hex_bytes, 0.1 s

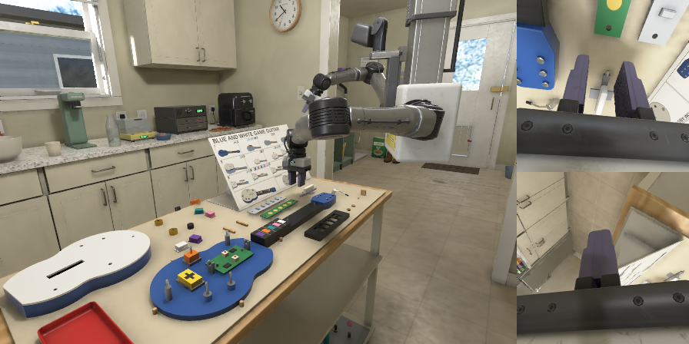R 253 103 1606, -51 85 14, 82 52 -23, 0. L 141 343 1056, 0 100 0, -76 0 65, 30. Base. Camera 436, -1 27 96, 100 3 0

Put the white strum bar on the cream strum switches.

800800800800800800FFF6DF830808800800800AEB800800800
